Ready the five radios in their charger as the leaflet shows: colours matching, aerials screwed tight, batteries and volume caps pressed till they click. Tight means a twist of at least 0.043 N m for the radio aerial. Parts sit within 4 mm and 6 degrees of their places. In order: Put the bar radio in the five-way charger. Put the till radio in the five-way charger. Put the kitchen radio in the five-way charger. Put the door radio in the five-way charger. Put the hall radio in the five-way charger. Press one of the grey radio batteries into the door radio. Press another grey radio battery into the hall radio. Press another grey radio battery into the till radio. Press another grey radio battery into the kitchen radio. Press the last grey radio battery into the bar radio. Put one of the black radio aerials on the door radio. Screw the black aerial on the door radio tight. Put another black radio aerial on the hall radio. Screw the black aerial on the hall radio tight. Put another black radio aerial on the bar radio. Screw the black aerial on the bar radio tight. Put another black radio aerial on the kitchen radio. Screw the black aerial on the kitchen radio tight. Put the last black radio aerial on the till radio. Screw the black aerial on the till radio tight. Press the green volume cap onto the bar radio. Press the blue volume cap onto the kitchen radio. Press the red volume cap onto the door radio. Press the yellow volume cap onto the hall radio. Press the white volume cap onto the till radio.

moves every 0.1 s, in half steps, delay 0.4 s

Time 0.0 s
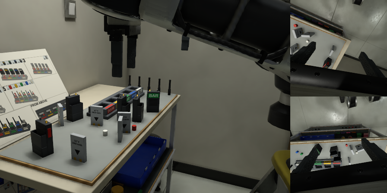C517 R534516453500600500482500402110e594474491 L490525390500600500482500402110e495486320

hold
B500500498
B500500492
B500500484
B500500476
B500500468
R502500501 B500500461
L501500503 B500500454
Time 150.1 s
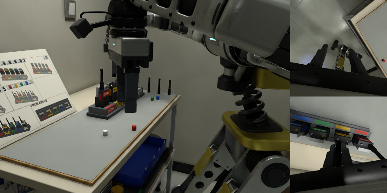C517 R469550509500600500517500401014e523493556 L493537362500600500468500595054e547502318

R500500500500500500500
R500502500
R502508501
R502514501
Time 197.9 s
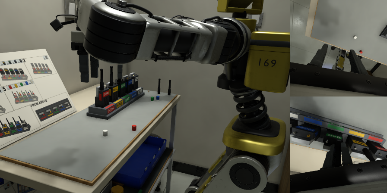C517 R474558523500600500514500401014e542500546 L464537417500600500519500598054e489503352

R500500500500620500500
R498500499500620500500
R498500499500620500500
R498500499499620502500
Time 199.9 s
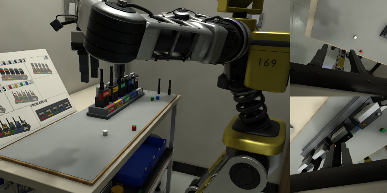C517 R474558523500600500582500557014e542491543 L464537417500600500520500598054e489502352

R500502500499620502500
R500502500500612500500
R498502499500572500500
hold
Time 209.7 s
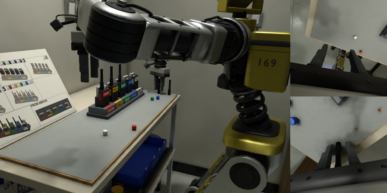C517 R523586581500600500436500577034e589505572 L464537417500600500519500598054e489502352

R500500500
hold
hold
R499476497500498500500
R494452493500490500500
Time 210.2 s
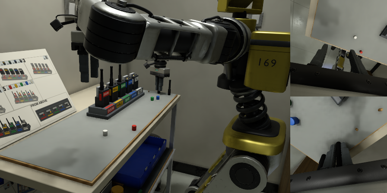C517 R523586581500600500436500577014e589505572 L464537417500600500519500598054e489502352

R481446482500470500500
R465452468501448498500e477476494
R450452452501424498500e457478490
R439450441500408500500e445478486
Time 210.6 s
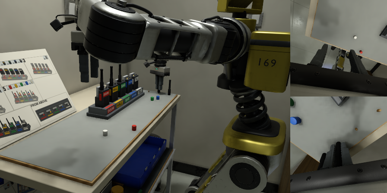C517 R523583581500600500435500576014e590504572 L464537417500600500519500598054e489502352

R432450435500398500500
R431450434500396500500
R431450434500394500500
R432448435500394500500
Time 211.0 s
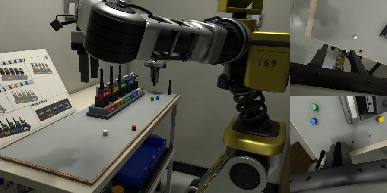C517 R514572573500600500408500540014e585500571 L464537417500600500519500598054e489503352

R432448435500394500500
R432452436500396500500e434482459
R438462443500406500500e437486458
R450472452500422500500e450492462
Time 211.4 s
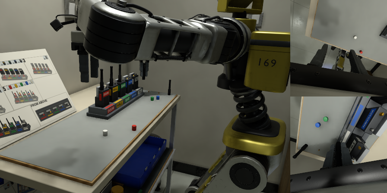C517 R497560557500600500411500455014e568495565 L464537417500600500519500598054e489502352

R464494465500442500500
R477510476499462502500
R487512489499480502500
hold
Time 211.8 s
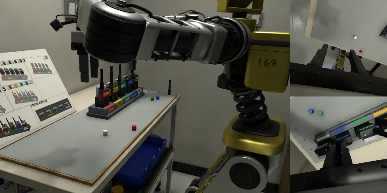C517 R485552546500600500454500411014e558493559 L464537417500600500519500598054e489502352

hold
hold
R502508501
R502514501
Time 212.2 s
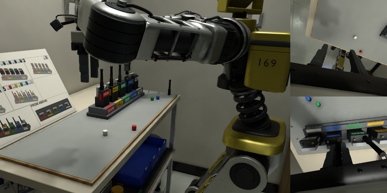C517 R481553542500600500477500403014e552494554 L464537417500600500519500598054e489503352

R502518501
R500518500
R500518500
R500514500
R500508500
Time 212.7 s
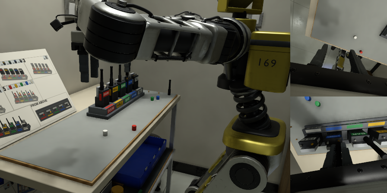C517 R481555542500600500477500403014e552495555 L464537417500600500519500598054e489503352

R500506500
hold
hold
R498504499501546498500
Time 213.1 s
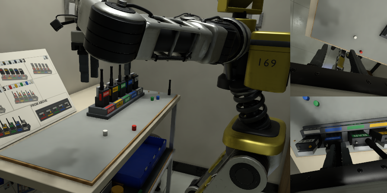C517 R481558542500600500477500403014e552496555 L464537417500600500519500598054e489503352

R498504499500594500500
R500504500500614500500
R500504500500616500500e499492497
R498504499500616500500
R498504499500616500500
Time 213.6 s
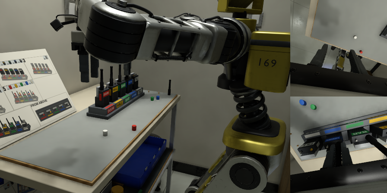C517 R481558542500600500455500410014e552496555 L464537417500600500520500598054e489503352

R500504500500616500500e498486495
R500504500500616500500
R498504499500616500500
R498504499500616500500
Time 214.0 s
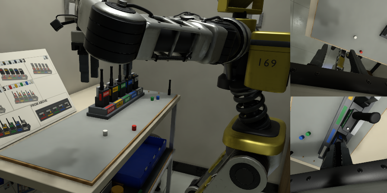C517 R481558542500600500403500474014e551495554 L464537417500600500519500598054e489503352

R498504499500616500500
R500504500500616500500
R500504500500616500500
R500504500500616500500e498484493
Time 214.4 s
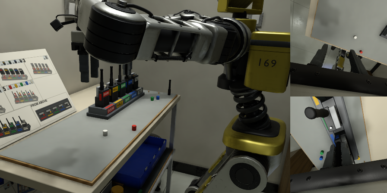C517 R481558542500600500424500565014e551492553 L464537417500600500519500598054e489503352

R500504500500616500500
R500504500500616500500
R500504500500614500500
R500504500499614502500
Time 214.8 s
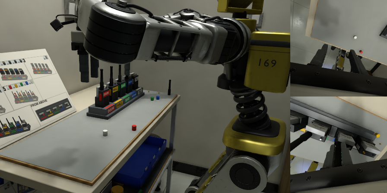C517 R481558542500600500488500599014e551491553 L464537417500600500519500598054e488503352

R500504500500616500500
R500504500500616500500
R500504500500616500500e498482489
R501504498500616500500
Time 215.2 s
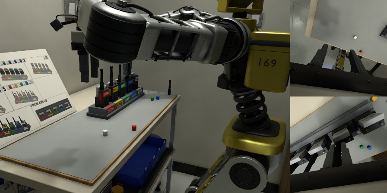C517 R481558542500600500567500574014e550488551 L464537417500600500520500598054e489502352

R501504498500614500500e499496497
R501504498500614500500
R500504500499616502500
R501504498500608500500
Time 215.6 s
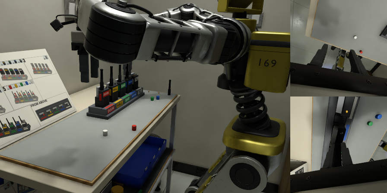C517 R481558542500600500600500498014e550485550 L464537417500600500519500598054e489503352

R500504500500568500500
hold
R500504500500504500500
hold
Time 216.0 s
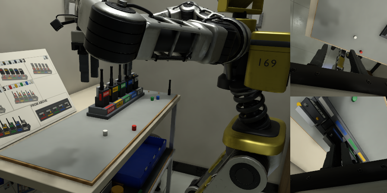C517 R481558542500600500565500424014e550483549 L464537417500600500520500598054e489503352

hold
R500500500500500500500
hold
hold
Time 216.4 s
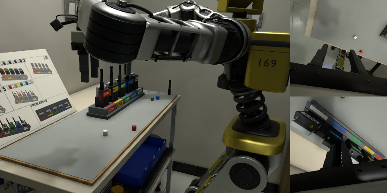C517 R481558542500600500548500412014e550482548 L464537417500600500520500598054e489503352

hold
R500500500500500500510
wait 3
R500500500500496500500
R500502500500458500500
R498502499500412500500
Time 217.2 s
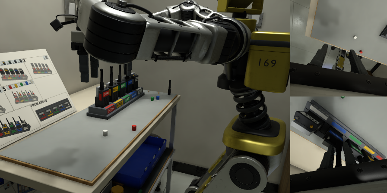C517 R481558542500600500548500412024e550482548 L464537417500600500519500598054e489503352

R498502499500388500500
R500502500500382500500
R500500500500380500500
R500500500500380500500
R497500501500380500500
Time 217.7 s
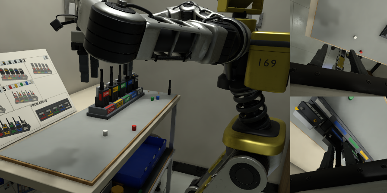C517 R481558542500600500573500432024e550483549 L464537417500600500519500598054e489503352

R500500500500380500500
R500500500500380500500e500510504
R500500500500380500500
R498500499500380500500
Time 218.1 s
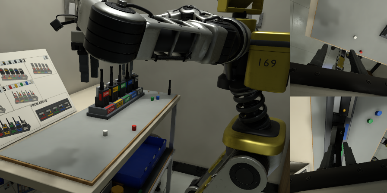C517 R481558542500600500599500513024e551487551 L464537417500600500520500598054e489503352

R500500500500380500500
R500500500500380500500
R501500498500380500500e501506503
R500500500500380500500
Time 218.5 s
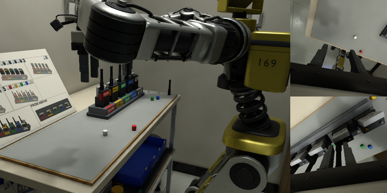C517 R481558542500600500552500585024e551490552 L464537417500600500519500598054e489503352

R500500500500380500500
R500500500500380500500
R501500498500380500500
R501500498500380500500
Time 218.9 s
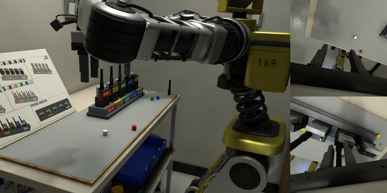C517 R481558542500600500466500594024e551493553 L464537417500600500519500598054e489503352

R501500498500380500500e501506503
R500500500500380500500
R500500500500380500500
R502500501500380500500
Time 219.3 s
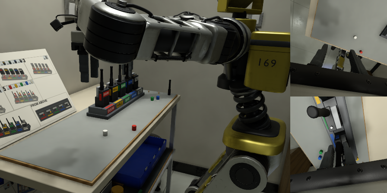C517 R481558542500600500406500533024e551495554 L464537417500600500519500598054e489503352

R501500503500380500500
R501500503501380498500e496504499
R500500500501384498486
R498498499500420500500
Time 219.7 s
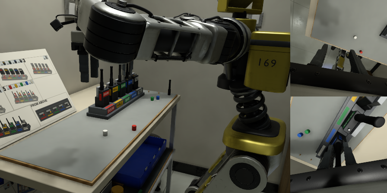C517 R481558542500600500415500447024e552497555 L464537417500600500519500598054e489503352

R500500500500466500500
hold
R500500500500504500495
R500500500500542500500
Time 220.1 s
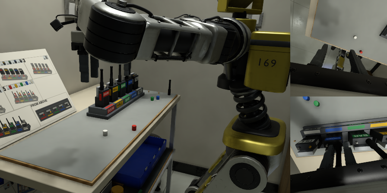C517 R481558542500600500487500401014e552498555 L464537417500600500519500598054e489503352

R500500500500588500500
R498500499500612500500e499490497
R498500499500618500500
R498500499500620500500
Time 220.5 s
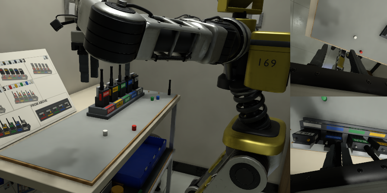C517 R481558542500600500501500400014e552498555 L464537417500600500519500598054e489503352

R500500500502620501500
R500500500502620501500e501486496
R500500500500620500500
R498500499500620500500
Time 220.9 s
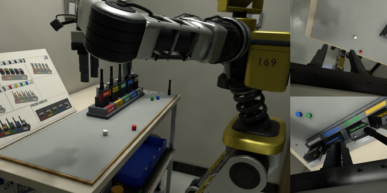C517 R481558542500600500433500426014e551497555 L464537417500600500519500598054e489502352

R498500499500620500500
R499500502500620500500
R499500502500620500500
R499502502502620501500
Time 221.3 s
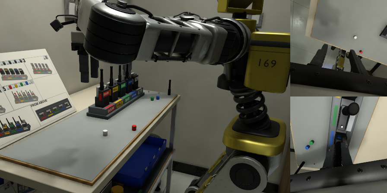C517 R481558542500600500400500506014e551495554 L464537417500600500519500598054e489503352

R500502500502620501500e500484496
R499502502500620500500
R499500502500620500500
R499502502500620500500
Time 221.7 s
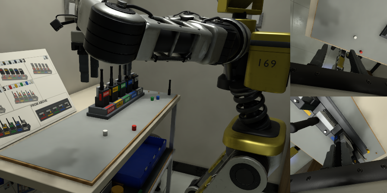C517 R481558542500600500442501581014e551494553 L464537417500600500519500598054e488503352

R502502501502620501500
R502502501502620501500e500482494
R500502500500620500500
R500502500500620500500
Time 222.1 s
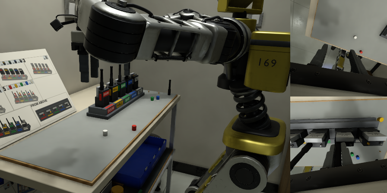C517 R481558542500600500526500596014e551491552 L464537417500600500520500598054e489502352

R500502500500620500500
R500502500500620500500
R500502500500620500500
R500502500500620500500e498480489
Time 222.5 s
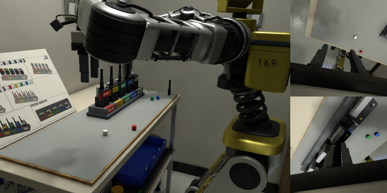C517 R481558542500600500592500540014e551488551 L464537417500600500519500598054e489503352

R500502500500618500500
R500502500500580500500
R500502500500534500500
hold
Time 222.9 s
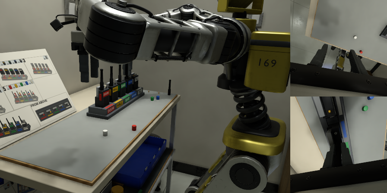C517 R481558542500600500589500454014e550485550 L464537417500600500519500598054e489503352

hold
R500502500500498500510
R500502500500498500509
hold
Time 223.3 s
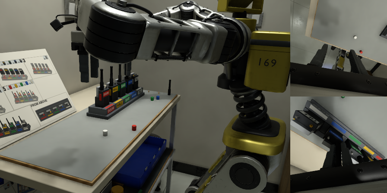C517 R481558542500600500548500412014e550482548 L464537417500600500520500598054e489502352

hold
R500498500500496500500
R500498500500460500500
R499500502500412500500
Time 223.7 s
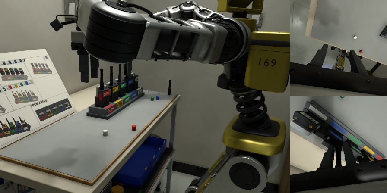C517 R481559542500600500548500412024e550482548 L464537417500600500520500598054e489502352

R499500502500386500500
R499500502500382500500
R500500500500380500500
R500500500500380500500
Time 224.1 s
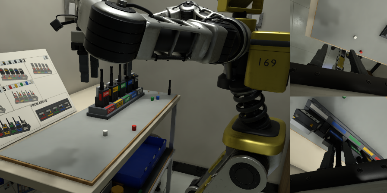C517 R481558542500600500558500419023e550483548 L464537417500600500519500598054e489502352

R498500499500380500500
R498500499500380500500
R500500500500380500500e501506503
R500500500500380500500
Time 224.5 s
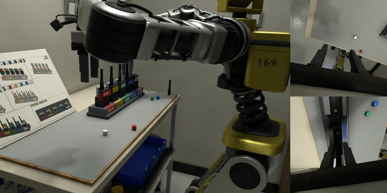C517 R481559542500600500600500491023e550487551 L464537417500600500519500598054e489502352

R499498497500380500500
R500500500500380500500
R500500500500380500500
R500500500500380500500
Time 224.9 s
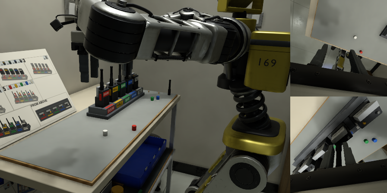C517 R481559542500600500570500572023e551490552 L464537417500600500519500598054e489502352

R500500500500380500500
R501500498500380500500
R501500498500380500500e501504503
R500500500500380500500
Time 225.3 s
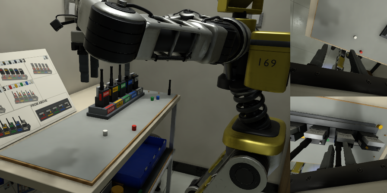C517 R481558542500600500488500599023e551492553 L464537417500600500519500598054e489503352

R500500500500380500500
R500500500500380500500
R502500501500380500500
R502500501501380498500
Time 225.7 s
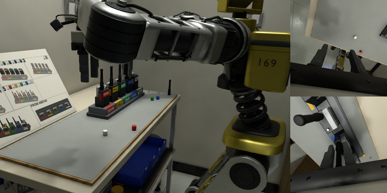C517 R481558542500600500415500553023e551494554 L464537417500600500520500598054e489502352

R500500500501380498500
R500500500500380500500e498500499
R500500500500380500500
R500500500500384500487
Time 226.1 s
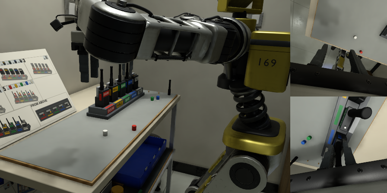C517 R481558542500600500406500467023e552496555 L464537417500600500520500598054e489502352

R500500500500420500500
R502502501500466500500
hold
R500502500501504498495
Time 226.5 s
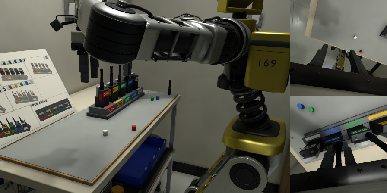C517 R481558542500600500467500406023e552497555 L464537417500600500519500598054e489503352

R500502500501542498500
R500502500500588500500
R500502500500614500500
R500502500500620500500
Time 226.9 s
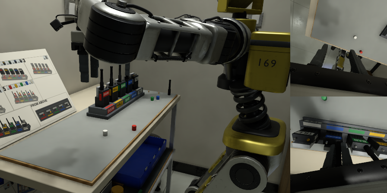C517 R481558542499600500502500400014e552498555 L464537417500600500519500598054e489503352

R500502500500620500500e497490497
R500502500500620500500
R498502499500620500500
R498502499500620500500
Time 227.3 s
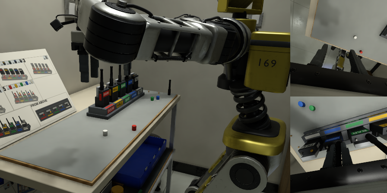C517 R481558542500600500451500413014e552498555 L464537417500600500520500598054e489503352

R498502499500620500500e500488496
R498502499500620500500
R500502500500620500500
R499502502499620502500
